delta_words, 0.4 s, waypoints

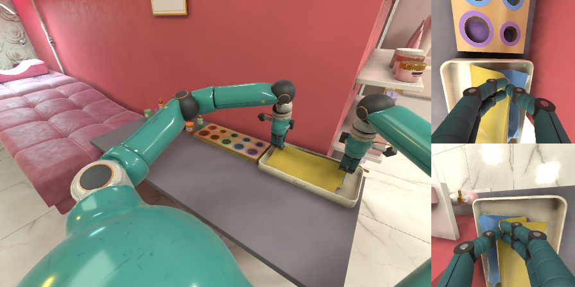R 414 423 492, 18 95 24, -58 30 -75, 0, tips 0 -10 146, 12 3 146, -12 3 147. L 236 425 627, 18 95 24, 58 -30 75, 0, tips 0 12 145, 12 0 146, -12 -1 145. Base. Camera 503, -1 55 83, 100 2 0

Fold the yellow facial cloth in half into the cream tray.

R right 14 down 20 away 19 tipaway 1 open 1t500515493i500491496m500488494 L right 13 down 19 away 18 tipaway 0t500488495i500510495m500507497 B500500500
